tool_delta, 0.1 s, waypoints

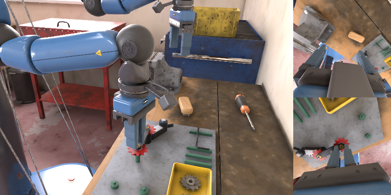R -20 332 445, 0 100 0, -52 0 -85, 16. L 113 200 783, 0 100 0, 25 0 -97, 94. Base. Camera 1202, 1 45 90, 100 -2 0

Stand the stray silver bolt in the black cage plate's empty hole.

R500500486500499499500 L499500500 B500500500
